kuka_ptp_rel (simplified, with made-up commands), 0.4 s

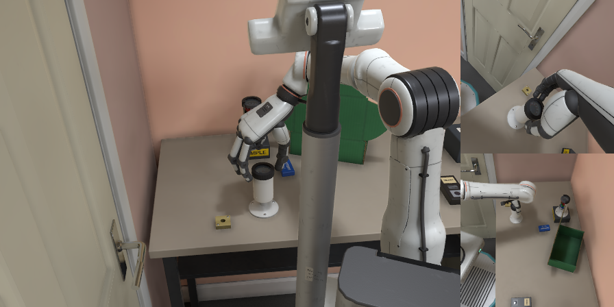R joints -38 3 106 11 90 -130, 327 374 136, 2 0 -100, -64 76 -1, 67, tips 22 22 177, 34 110 178, 9 110 178, -14 57 94, -31 55 85. Torso joints 435. Base. Camera -612 58 854, 76 33 -56, 36 -93 -5

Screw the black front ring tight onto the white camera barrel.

PTP_REL {A1 -0.74, A2 3.39, A3 -3.93, A4 -4.83, A5 7.50, A6 -10.09}
